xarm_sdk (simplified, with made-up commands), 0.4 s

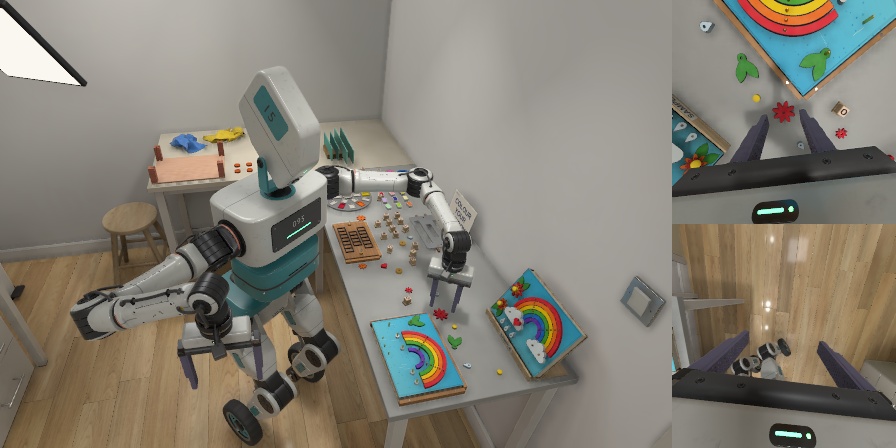R 330 -419 233, 0 0 -100, -64 -77 0, 128. L 527 261 48, 0 0 -100, -94 -33 0, 58. Base. Camera 859 -707 1064, -51 63 -59, 77 64 2
right.set_servo_cartesian([330.1, -419.5, 232.8, -180.0, 0.2, -40.0])
right.set_gripper_position(850)
left.set_servo_cartesian([527.2, 260.6, 47.7, 179.9, -0.2, -70.9])
left.set_gripper_position(382)
base.move(0.0, 0.0, 0.0)

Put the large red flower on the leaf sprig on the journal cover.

right.set_servo_cartesian([330.2, -419.6, 232.7, -180.0, 0.2, -40.0])
left.set_servo_cartesian([527.7, 260.1, 44.6, 180.0, -0.2, -70.9])
